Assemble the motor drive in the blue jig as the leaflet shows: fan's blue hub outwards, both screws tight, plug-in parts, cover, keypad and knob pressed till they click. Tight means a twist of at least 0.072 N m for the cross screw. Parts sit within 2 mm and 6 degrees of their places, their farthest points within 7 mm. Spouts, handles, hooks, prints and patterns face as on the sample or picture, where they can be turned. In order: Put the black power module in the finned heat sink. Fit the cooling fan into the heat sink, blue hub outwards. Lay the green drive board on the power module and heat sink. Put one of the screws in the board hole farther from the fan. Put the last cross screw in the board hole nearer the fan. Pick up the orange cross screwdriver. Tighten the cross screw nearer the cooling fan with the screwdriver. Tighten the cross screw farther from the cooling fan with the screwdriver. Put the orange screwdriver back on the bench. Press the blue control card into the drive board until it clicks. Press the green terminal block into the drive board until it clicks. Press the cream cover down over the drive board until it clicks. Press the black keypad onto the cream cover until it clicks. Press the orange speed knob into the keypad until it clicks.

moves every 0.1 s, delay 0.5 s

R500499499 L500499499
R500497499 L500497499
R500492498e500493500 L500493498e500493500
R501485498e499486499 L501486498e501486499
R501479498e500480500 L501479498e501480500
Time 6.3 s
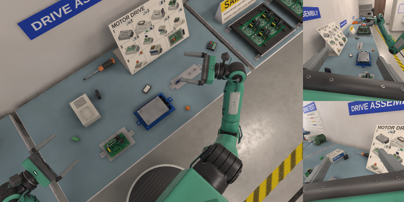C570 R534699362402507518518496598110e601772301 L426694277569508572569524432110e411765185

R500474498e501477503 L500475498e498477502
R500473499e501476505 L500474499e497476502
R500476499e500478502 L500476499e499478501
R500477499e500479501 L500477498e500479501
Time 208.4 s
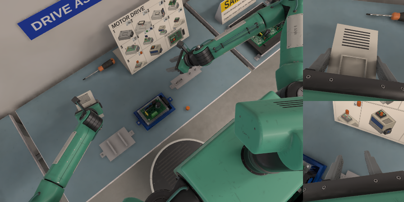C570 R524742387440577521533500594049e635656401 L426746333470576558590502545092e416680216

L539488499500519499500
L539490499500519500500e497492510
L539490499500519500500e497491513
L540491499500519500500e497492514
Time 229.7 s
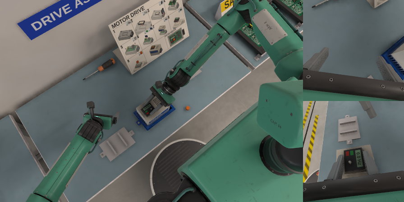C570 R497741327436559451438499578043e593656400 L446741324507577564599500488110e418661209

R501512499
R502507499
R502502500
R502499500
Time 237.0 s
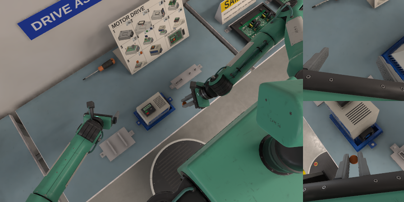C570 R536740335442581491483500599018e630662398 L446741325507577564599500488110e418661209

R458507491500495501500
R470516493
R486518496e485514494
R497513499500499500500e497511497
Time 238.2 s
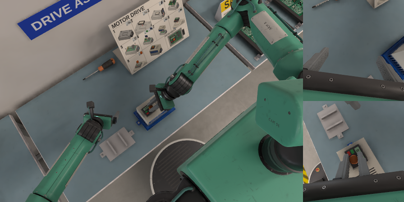C570 R499735327445581482469499595018e592659399 L446741324507577564599500488110e418661209

R501502500
hold
hold
hold
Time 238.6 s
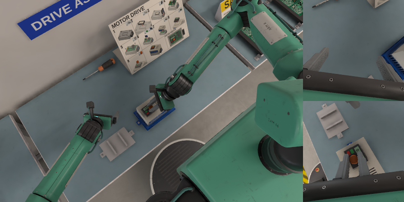C570 R499736327444581482469499595018e592661398 L446741324507577564599500488110e418661209

R501503500
R501506500
R501507499
R501506499
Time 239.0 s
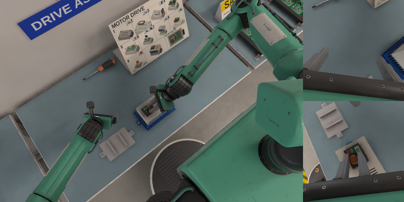C570 R499738327444581482469499595018e592661398 L446741324507577564599500488110e418661209

R500508499
R500510499
R500510499
hold
hold
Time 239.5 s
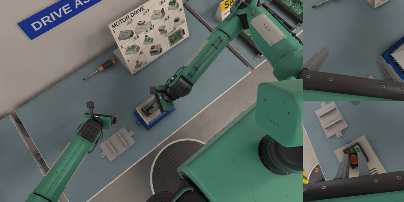C570 R499739327444581482469499595018e592663398 L446741324507577564599500488110e418660209

hold
R500507499
R501504500
R501501500
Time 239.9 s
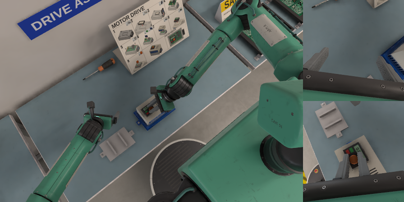C570 R499739327443580482469499595018e593663398 L446741324507577564599500488110e418661209

R501499499
R501498499
hold
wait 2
R501499499
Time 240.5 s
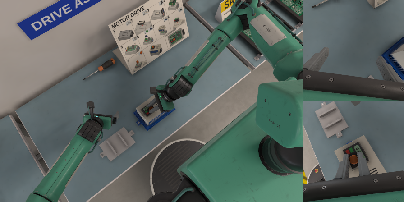C570 R499739327444581482469499595018e592663398 L446741324507577564599500488110e418661209

hold
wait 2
R501499500500500500500
hold
hold
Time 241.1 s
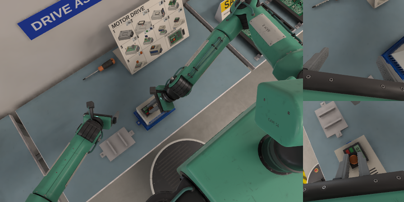C570 R499739327444581483469499595018e592663398 L446741324507577564599500488110e418660209

hold
R501499499499500500510
R501499499499500500508
R502499500500500500500
R502496500
R502491500
R502488500
R502487499
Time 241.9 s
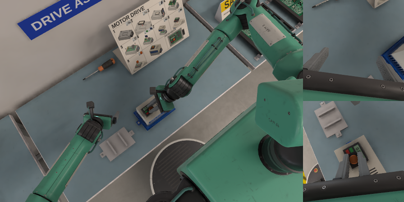C570 R499739327444581483469499595029e592662398 L446741324507577564599500488110e418661209

R501491499499500500500
hold
R501499500500500500500
hold
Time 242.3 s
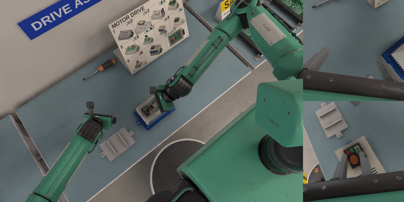C570 R499736328444581483469498595026e592660399 L446741324507577564599500488110e418661209

R502499499500500500540
R502495500500500500540
R502488501500500500540
R507480504500500500540
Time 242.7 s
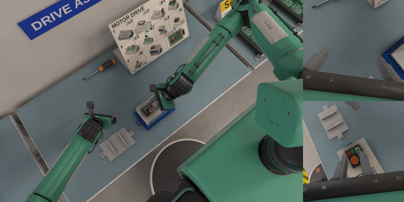C570 R499734328444581482469499595026e592659399 L446741324507577564599500488110e418661209

R515474508500500500540
R524473515
R532475520
R537479522
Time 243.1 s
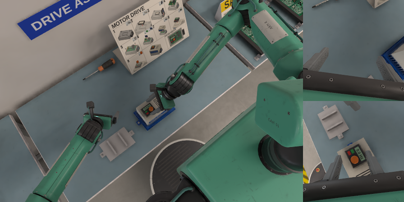C570 R499732328444581482469499595070e592657399 L446741324507577564599500488110e418661209

R538483523
R536485522
R532485520e547481496
R525488516e536484495
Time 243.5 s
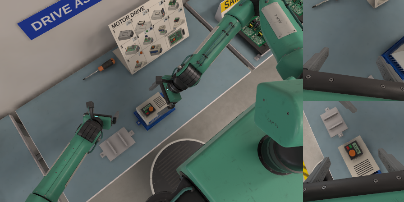C570 R508721334444581483469499595110e604646403 L446741324507577564599500488110e418661209

R517491510
R509494505
hold
R500499500
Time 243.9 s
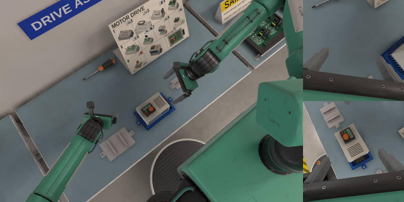C570 R524714344444581483469499595110e625636403 L446741324507577564599500488110e418661209

hold
hold
hold
hold
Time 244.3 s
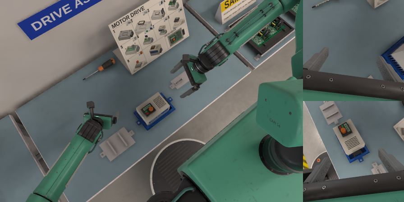C570 R528711347444581482469499595110e632633402 L446741324507577564599500488110e418661209

R501500498 L502499499
hold
hold
hold
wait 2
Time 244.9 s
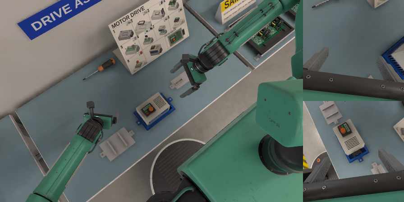C570 R528711347444581482469499595110e632633402 L446741324507577564599500488110e418661209

hold
hold
hold
hold
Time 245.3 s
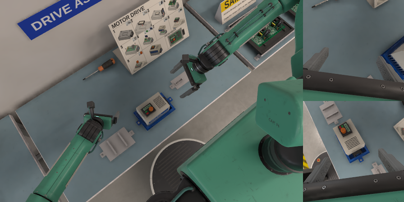C570 R528712347444581482469499595110e632633402 L447741324507577564599500488110e418661209

hold
hold
hold
hold
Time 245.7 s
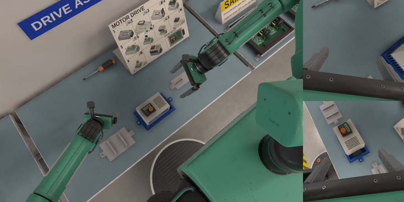C570 R528712347444581482469499595110e632633402 L446741324507577564599500488110e418661209

done
